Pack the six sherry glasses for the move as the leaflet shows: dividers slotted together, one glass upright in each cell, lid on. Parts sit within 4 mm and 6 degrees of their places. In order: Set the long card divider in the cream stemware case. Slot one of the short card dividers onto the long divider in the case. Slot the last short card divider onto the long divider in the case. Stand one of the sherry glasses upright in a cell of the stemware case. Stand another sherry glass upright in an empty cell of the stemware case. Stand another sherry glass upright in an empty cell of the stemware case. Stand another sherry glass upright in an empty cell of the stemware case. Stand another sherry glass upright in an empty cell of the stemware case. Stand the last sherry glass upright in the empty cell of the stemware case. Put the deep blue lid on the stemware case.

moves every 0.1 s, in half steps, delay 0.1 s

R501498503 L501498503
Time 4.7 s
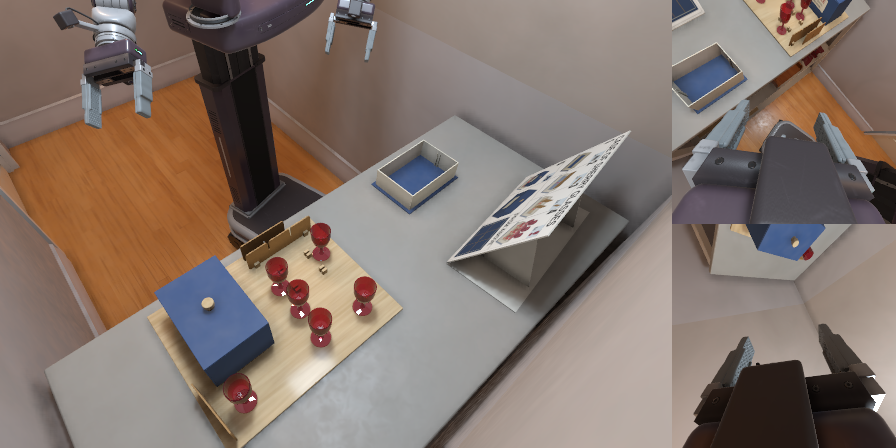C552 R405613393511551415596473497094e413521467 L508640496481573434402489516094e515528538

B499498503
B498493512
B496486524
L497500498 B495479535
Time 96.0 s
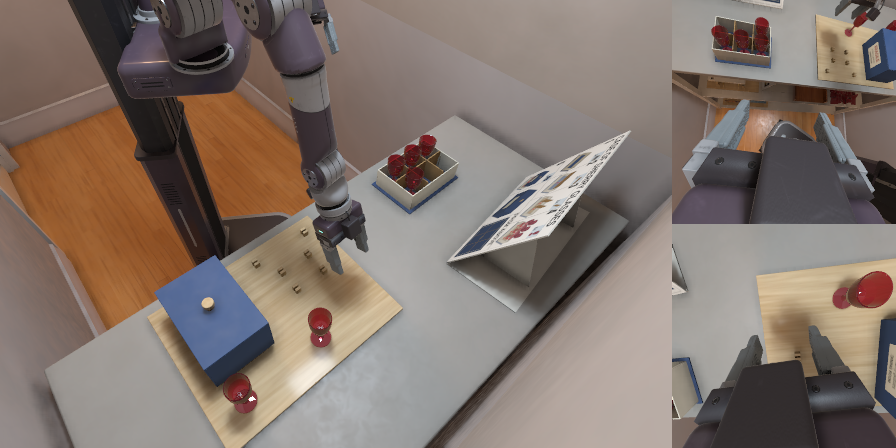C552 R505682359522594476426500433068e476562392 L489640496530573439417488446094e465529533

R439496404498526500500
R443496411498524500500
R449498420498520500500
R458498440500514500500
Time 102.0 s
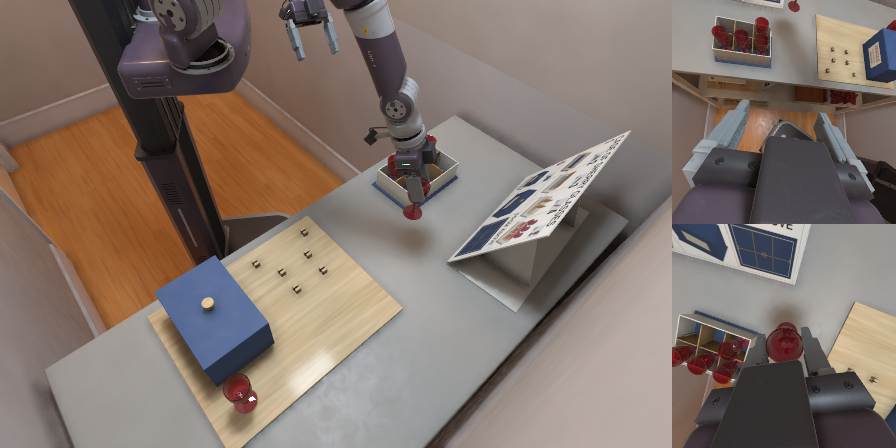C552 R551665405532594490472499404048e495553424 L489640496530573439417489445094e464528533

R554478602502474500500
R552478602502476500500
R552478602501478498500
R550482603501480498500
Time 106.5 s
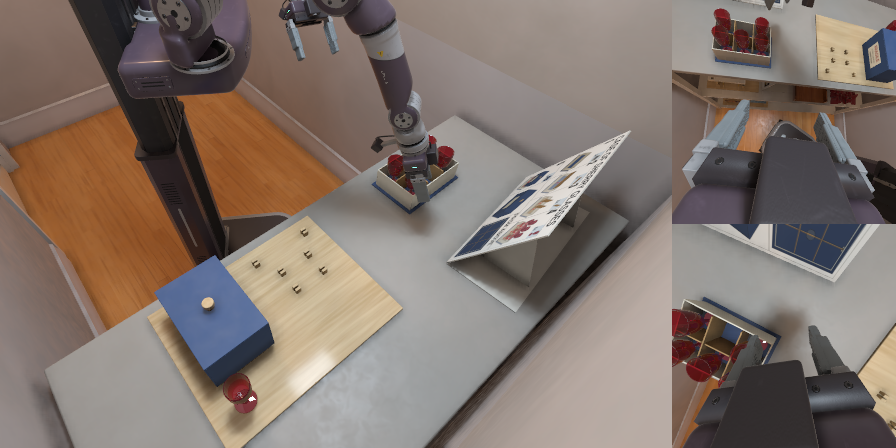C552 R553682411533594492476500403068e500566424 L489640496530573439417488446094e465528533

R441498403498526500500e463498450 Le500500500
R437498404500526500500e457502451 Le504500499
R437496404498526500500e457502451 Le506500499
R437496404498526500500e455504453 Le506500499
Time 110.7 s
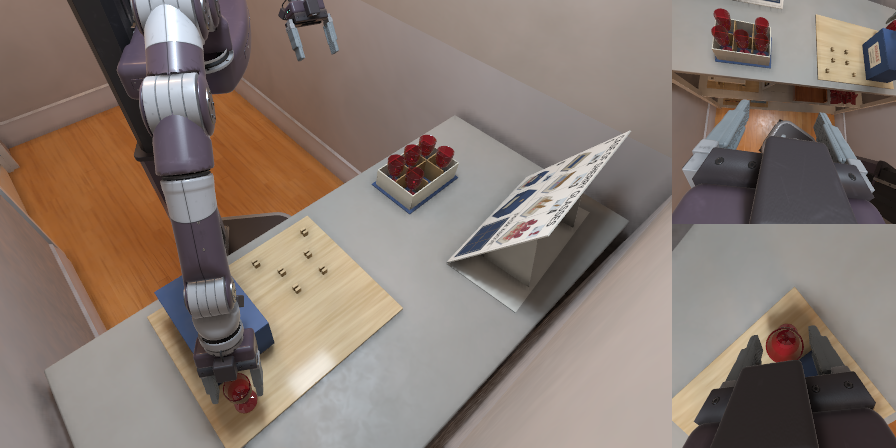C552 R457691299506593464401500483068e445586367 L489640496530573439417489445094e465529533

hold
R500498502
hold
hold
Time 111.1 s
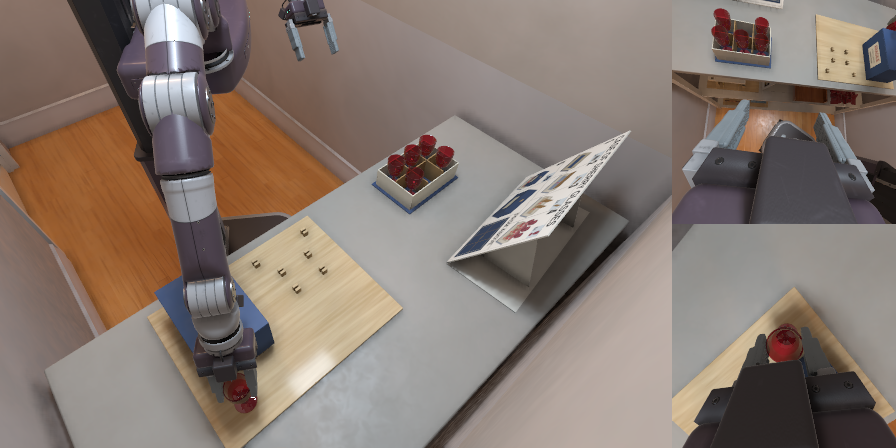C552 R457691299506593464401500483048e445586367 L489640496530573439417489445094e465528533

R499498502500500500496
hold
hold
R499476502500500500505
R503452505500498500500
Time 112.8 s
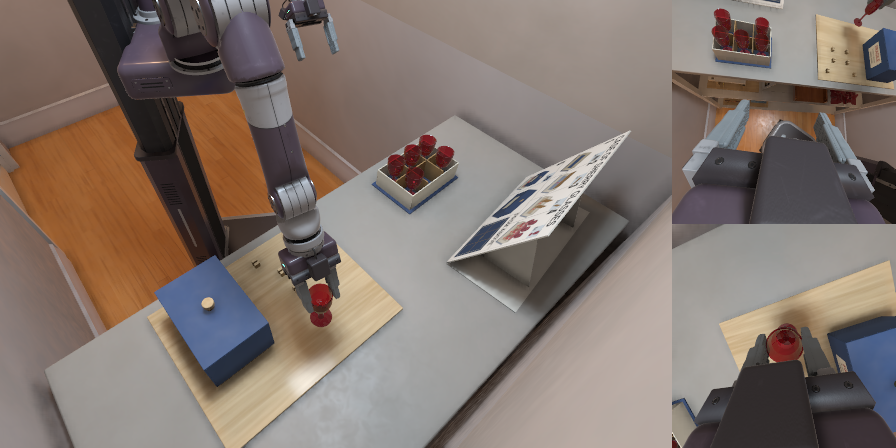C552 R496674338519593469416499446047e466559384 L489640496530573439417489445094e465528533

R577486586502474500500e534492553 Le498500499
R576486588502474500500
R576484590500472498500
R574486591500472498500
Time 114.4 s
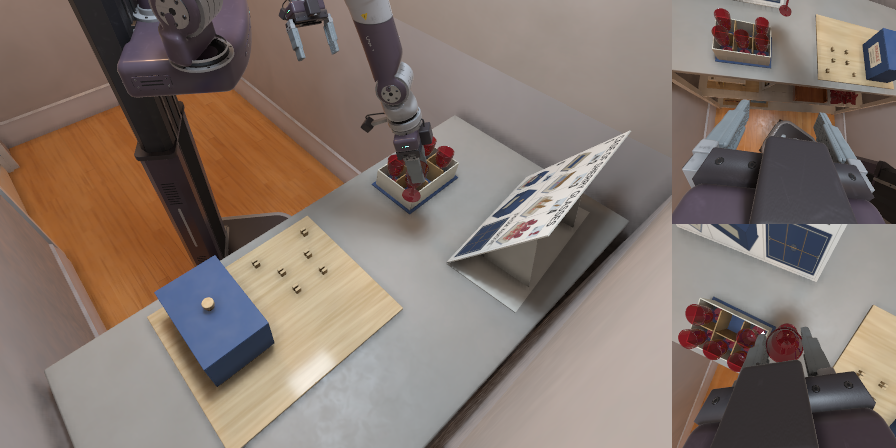C552 R552664418535593493483499402047e494551429 L489640496530573439417489445094e464529533

R549484605501478498500e512512555 Le506500500
R549488603501482498500
R545496596502486500500
R537500583502490500500
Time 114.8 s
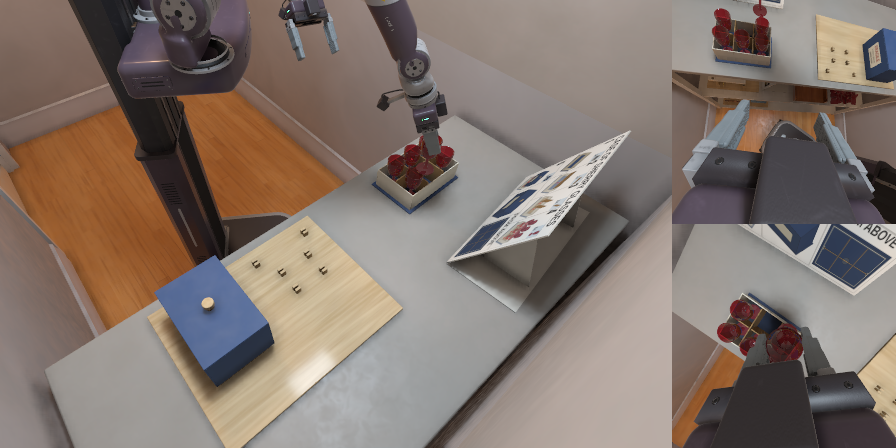C552 R562662438536593498496500400047e498554440 L489640497530573439417489445094e465528533

R525506558
R513510534
R504506516
hold
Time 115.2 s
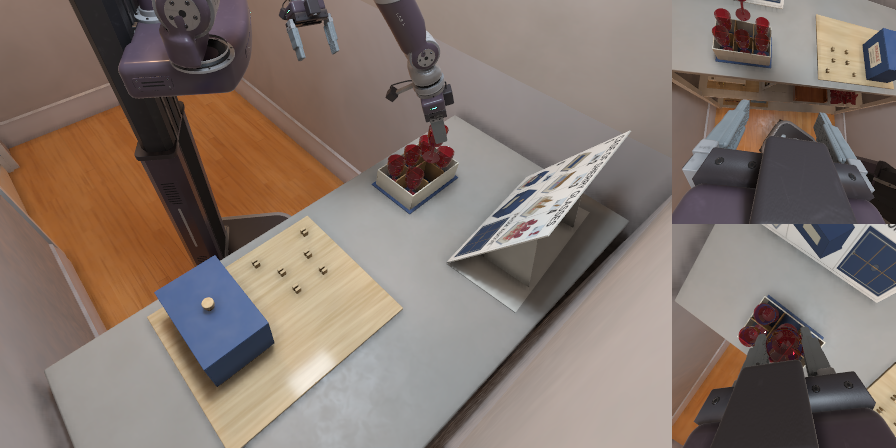C552 R566664447536593499498500400047e500558445 L489640497530573439417488445094e464528533

hold
hold
hold
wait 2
R500520500
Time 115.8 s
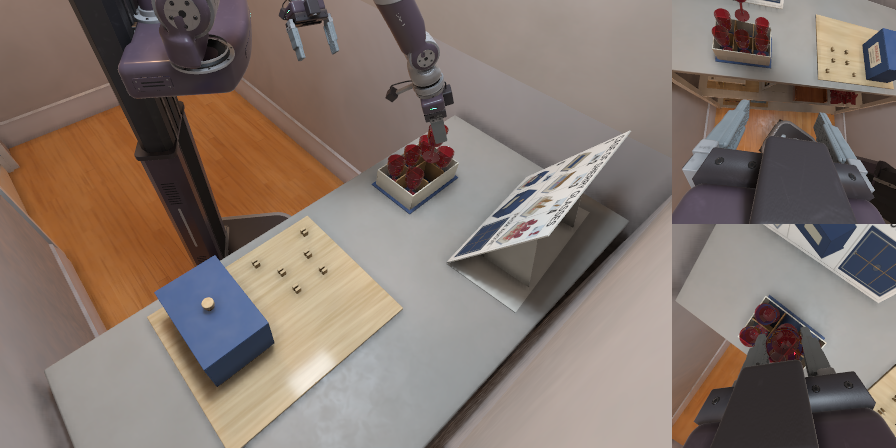C552 R566664447537593500498500400047e500558445 L489640497530573439417488445094e465528533

R500546498498500500500
R500568498
R500580498
R498582499
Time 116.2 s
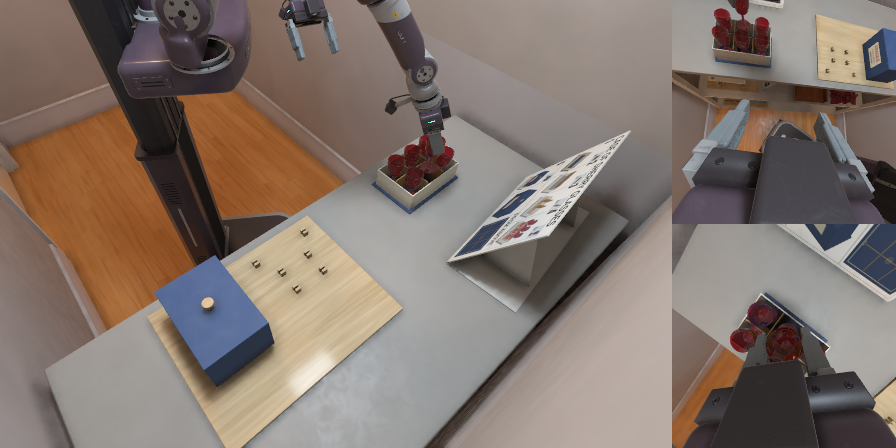C552 R567676447536593499498500400047e502565445 L489640497530573439417489445094e465528533

R498574499
R496556501
R496538501
R498520500
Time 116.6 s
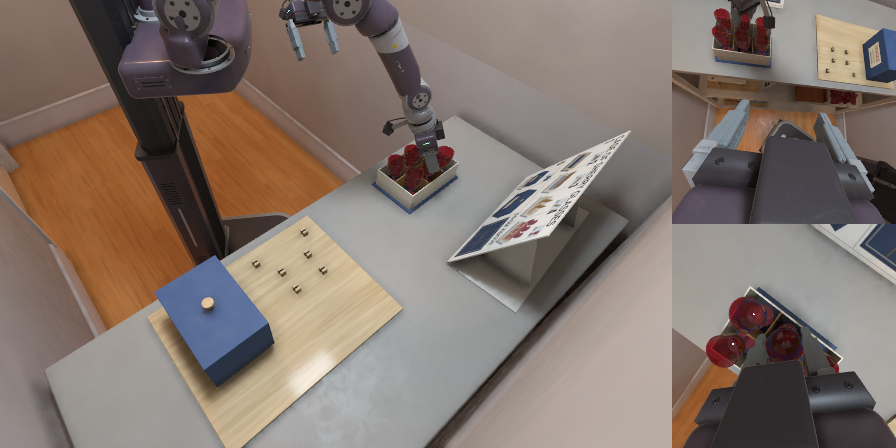C552 R567692446536593499498500400047e504581445 L489640496530573439417489445094e464528533

hold
hold
R496500501500500500510
R498500500500500500507
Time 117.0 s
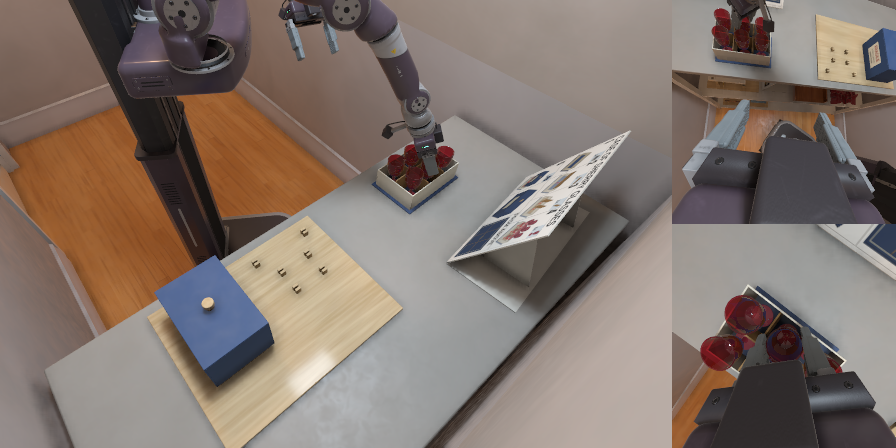C552 R567692446536593499498500400056e504582445 L489640497530573439417488445094e465528533

hold
hold
R496494501
R496474501
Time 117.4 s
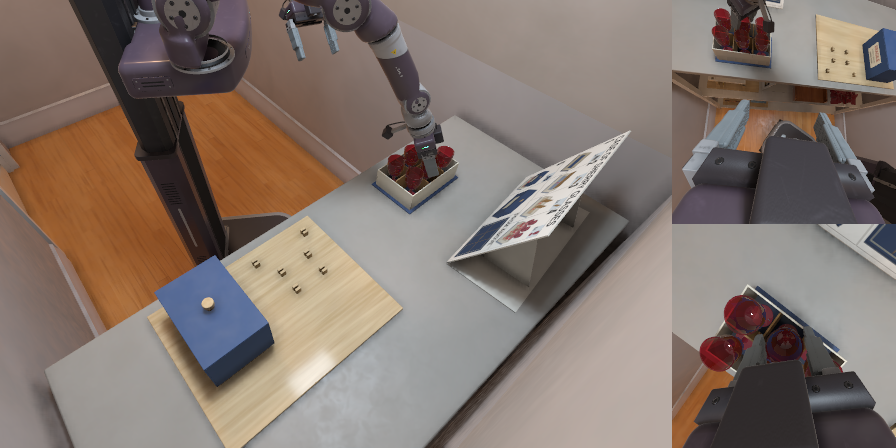C552 R567692446536593499498500400054e504582445 L489640497530573439417488445094e465528533

R493454496
R469450477
R444456456500502502496
R425470438500504502500
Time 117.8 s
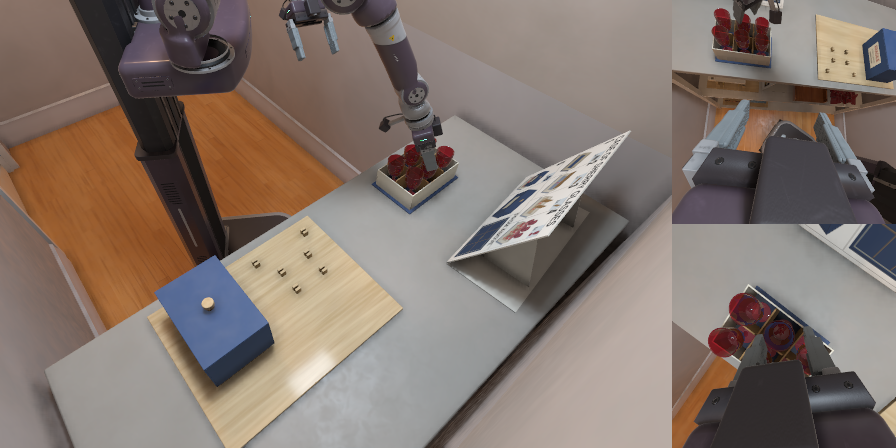C552 R561683442537593499497500400054e502570442 L489640497530573439417488446094e465528533

R417484430499508502500
R414492429499514502496
R414494427499518502500
R412496427499522502500
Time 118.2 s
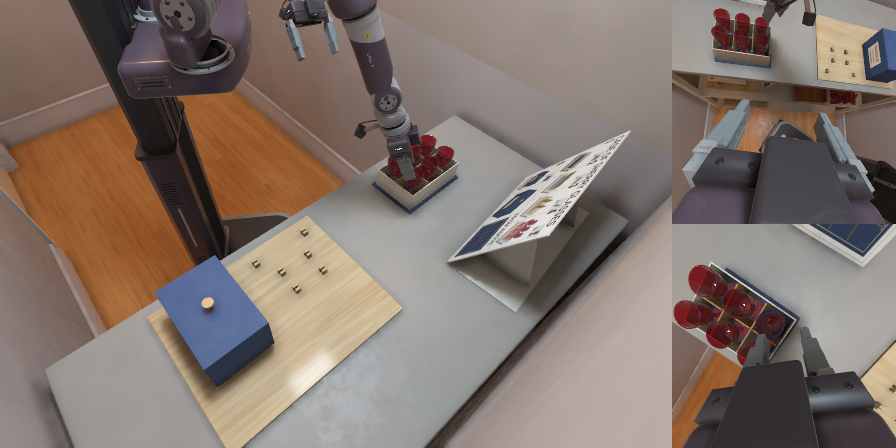C552 R543680427536593496488500401046e490564433 L489640496530573439417488446094e465528533

R417496430499522502500
R437496448499518502500
R461498467499512502500
R473498476498508500500
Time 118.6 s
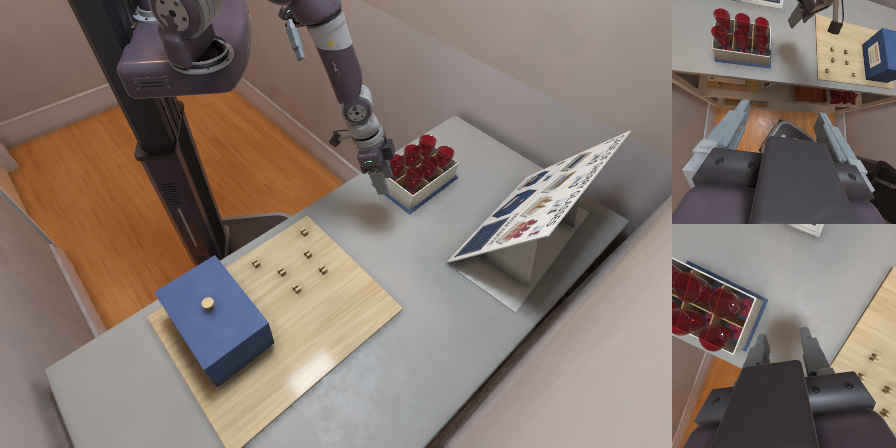C552 R529680416534594491476499403046e477564429 L489640496530573439417488446094e465529533

R474498478500508500500
R474498478500508500500
R475498482502508501500
R467496473500510500500e515476478 Le498500500
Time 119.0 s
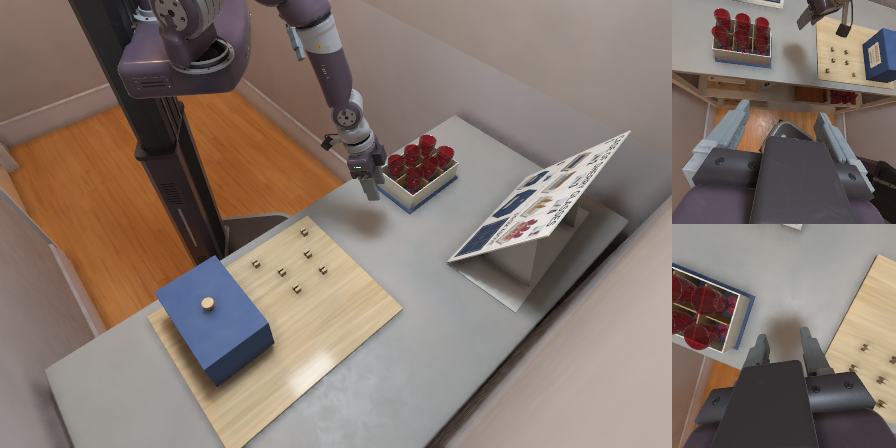C552 R525680412533594490471500404046e474564428 L489640496530573439417488446094e465529533

R440496449498520500500
R420494429499528502500
R411494425499532502500
R407494426498534500500
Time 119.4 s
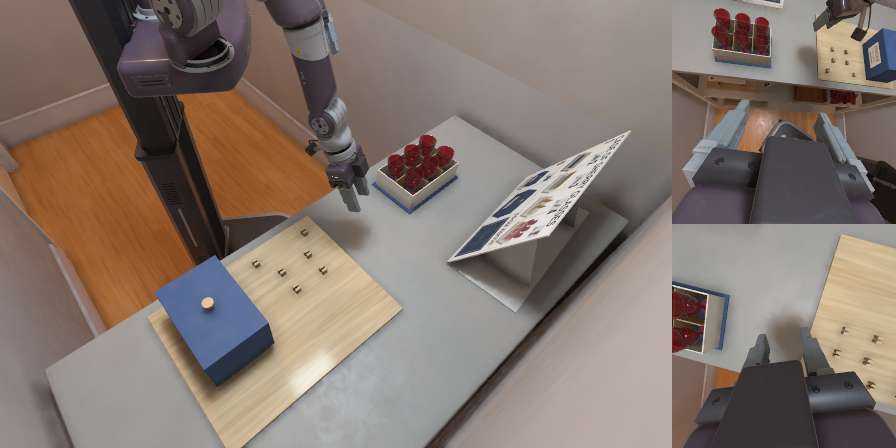C552 R510679399530594484453500412046e471559420 L489640496530573439417488446094e464529533

R409496426498536500500
R411496425500538502500
R410496428500538502500
R410496430499538502500
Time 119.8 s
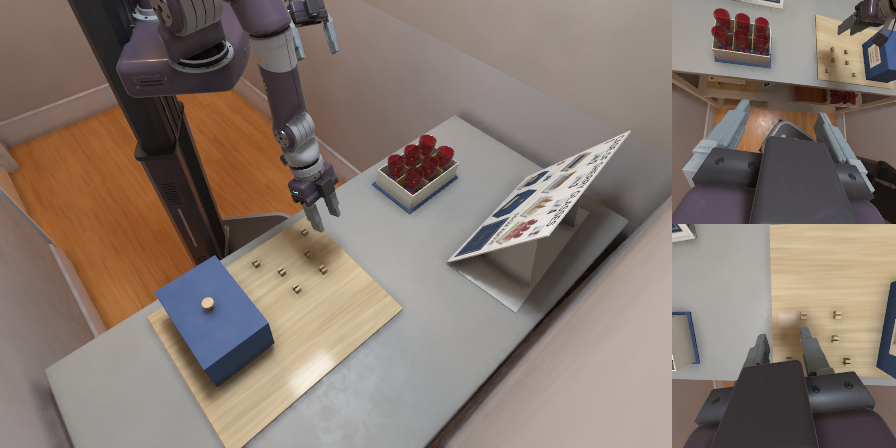C552 R491678384525594477431500427046e462557412 L489640496530573439417488446094e464529533

R410494430499540502500
R412494429499540502500
R410494430499538502500
R408494428500538502500
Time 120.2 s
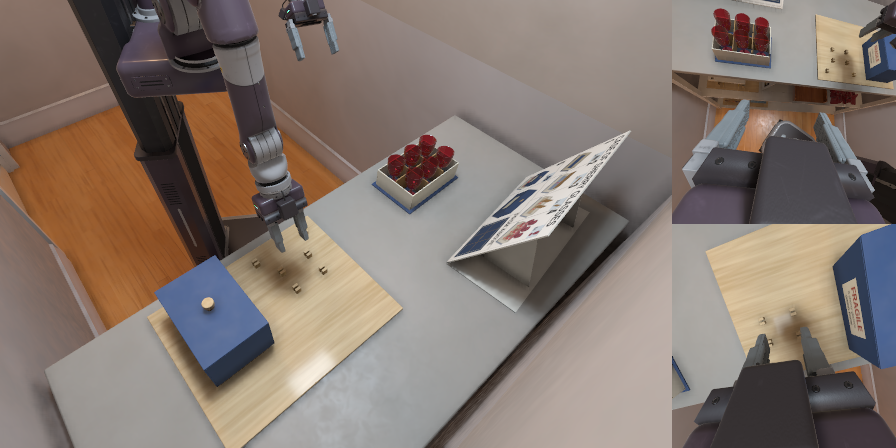C552 R473677369516594471413500450046e453556404 L489640496530573439417488446094e464529533

R408494428500538502500
R408494428499536502500
R408492428498534500500
R409494432500532500500
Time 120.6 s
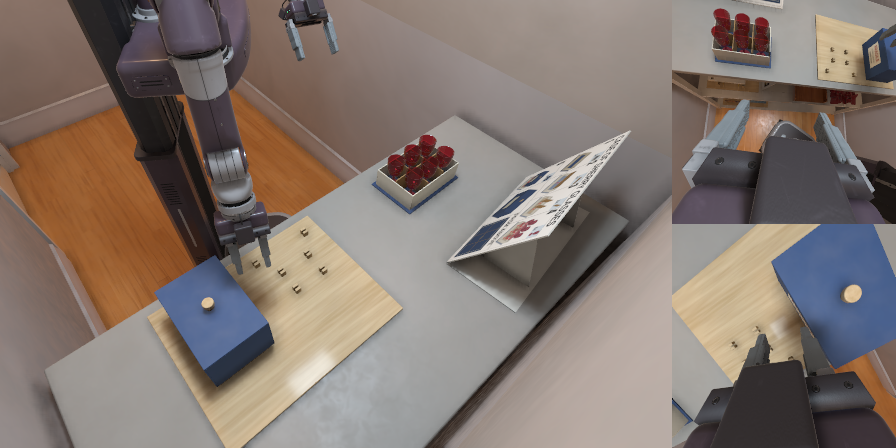C552 R454676353508595468403500475046e443557397 L489640496530573439417488446094e464529533

R414494437500528500500
R424494445500524500500
R441494461498516500500
R459496477498510500500
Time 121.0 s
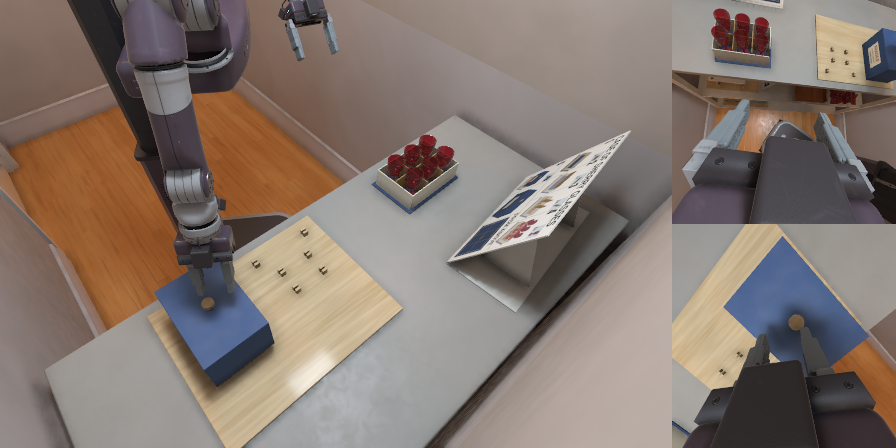C552 R440675342503595468400500492046e436558392 L489640496530573439417489445094e464529533

R479496491
hold
hold
R496498501
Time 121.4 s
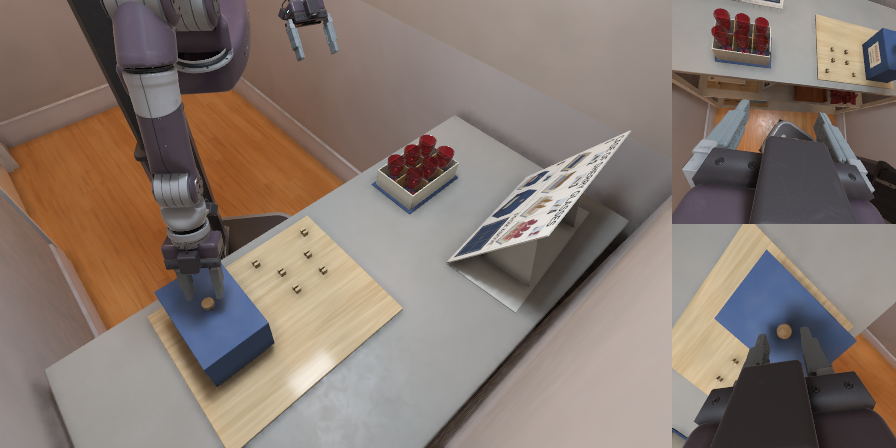C552 R438675340502595468400500494046e435559391 L489640496530573439417489445094e464529533

Re501484463
Re503482462
hold
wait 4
R499516496
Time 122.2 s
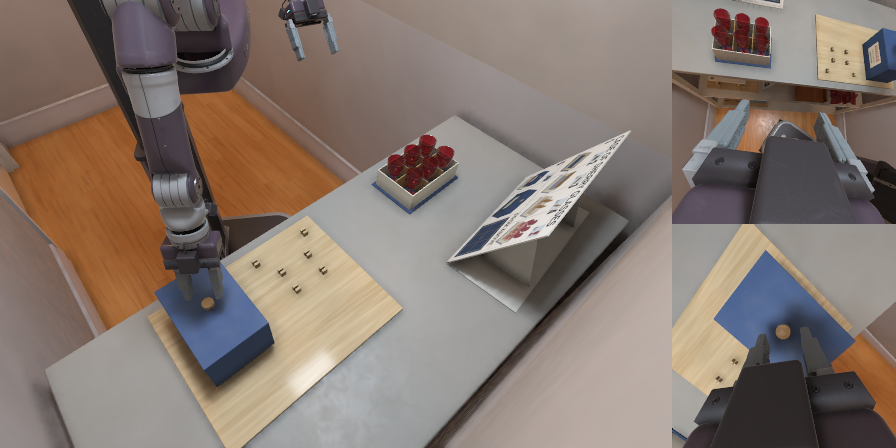C552 R438675340502595468400500494046e435559391 L489640496530573439417489445094e464529533

R502534491
R502536491
R502530491
R501516496500500498500
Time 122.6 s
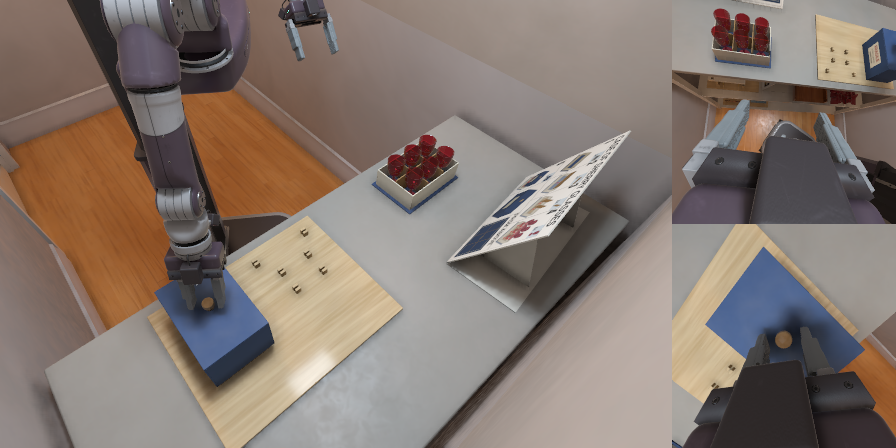C552 R438682338502595468400500493046e435564388 L489640496530573439417489445094e464529533

Re503486462
R499498502500500500460
R499498502500500500460
R500498502500500500472
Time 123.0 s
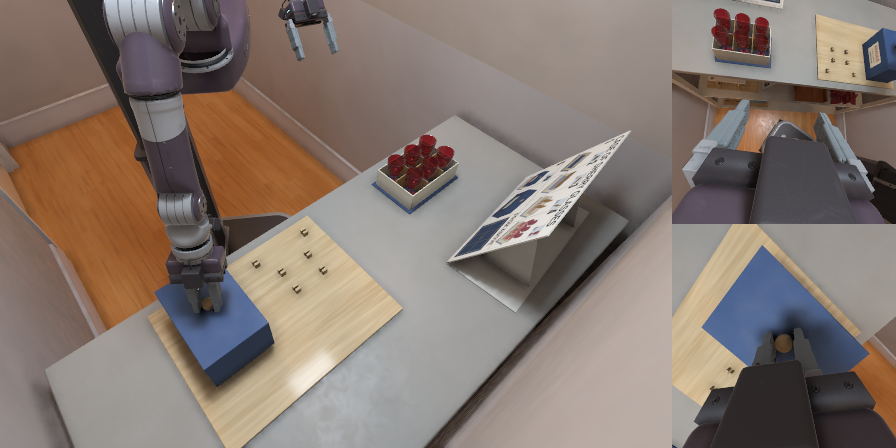C552 R438683338502595468400500494023e435566388 L489640496530573439417489445094e464529533

R500498502
Re502482460
Le500500500
hold
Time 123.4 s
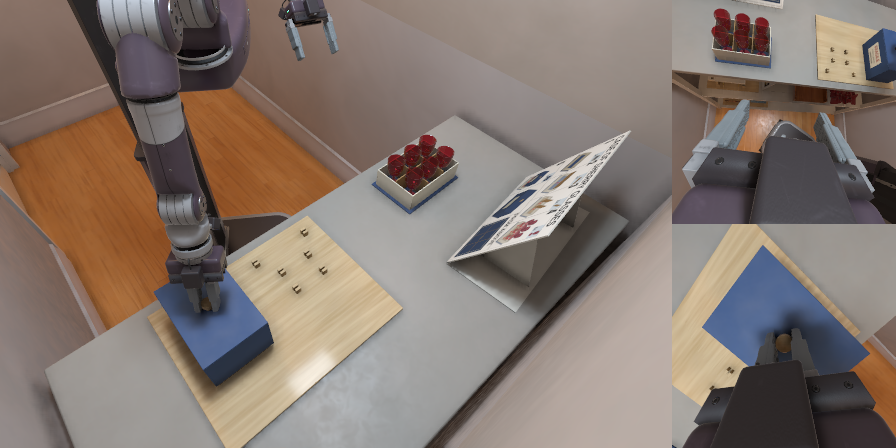C552 R438683338502595468400500494023e435565384 L489639496530573439417489446094e465528533

hold
hold
R499474502
R503450505500498498500
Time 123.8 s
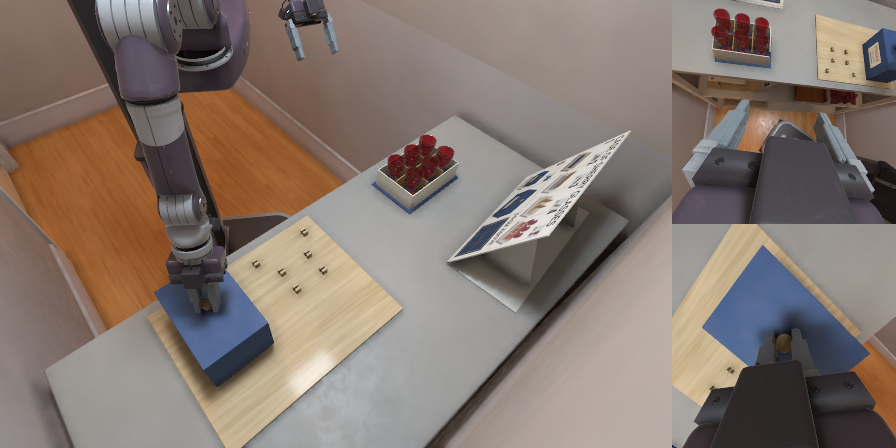C552 R438682338502595468400500494023e435562384 L489640496530573439417489445094e464529533

R520438514500494498500
R542436529500488498500
R568448541500480500500
R585466553500472500500
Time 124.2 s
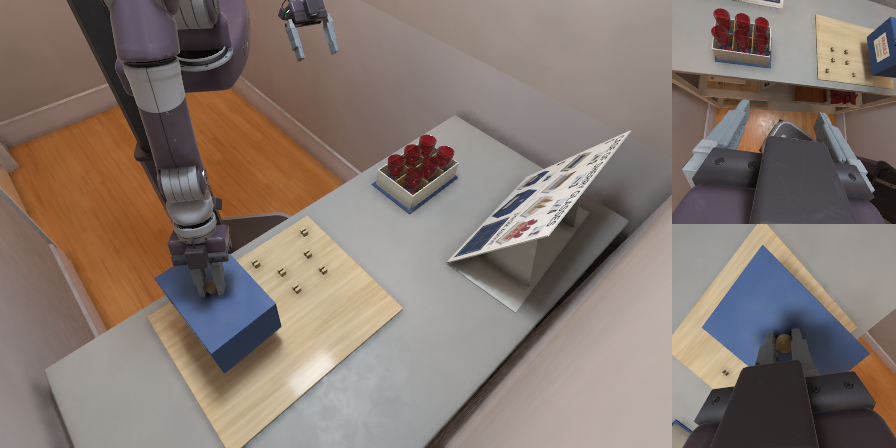C552 R444670342504595468401500487023e438553387 L489640496530573439417489445094e464529533

R595478559500470500500e546476536
R598482560502468500500e548482535
R596482563501466498500e546482536
R595482565500466498500e546482534
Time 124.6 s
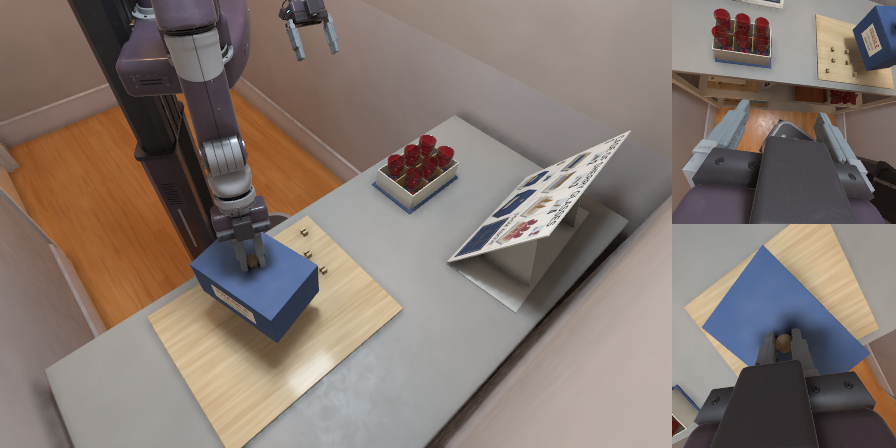C552 R466665355512595471408500462023e449546398 L489640496530573439417489445094e464528533

R593484567500466498500
R592486570500466500500
R592486572500464500500
R591484574500464498500
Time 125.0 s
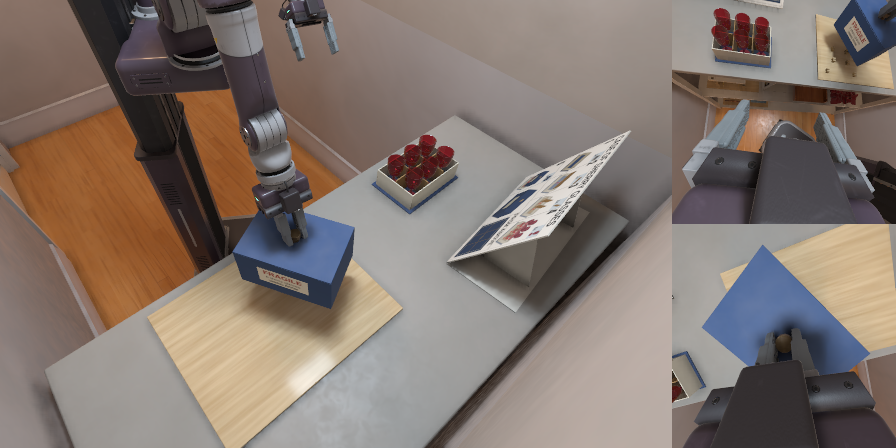C552 R485662368519595474420500440023e457544406 L489640496530573439417489445094e465529533

R587484577500466498500
R586484580500466498500
R582484582500466500500
R581484585500466500500
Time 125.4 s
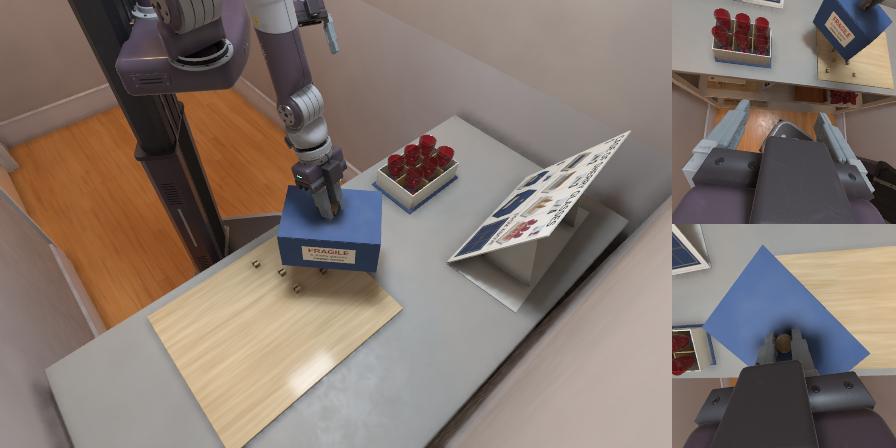C552 R501660382525595479435500424023e463542412 L489640496530573439417489445094e465529533

R580484587500466498500
R578484590501466498500
R574484591501468498500
R573484593502468500500
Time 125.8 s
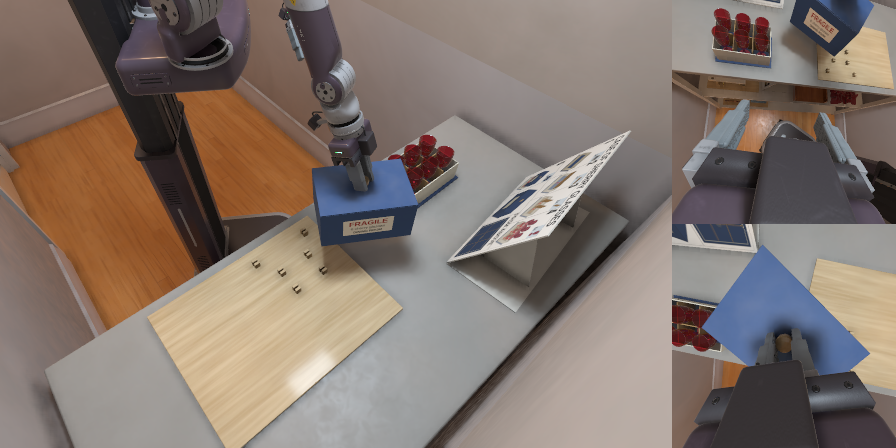C552 R520656401529595486459500409023e473540422 L489640496530573439417489445094e465529533

R571482594502470500500
R569482594501470498500
R567480595500472498500
R566480591500474498500
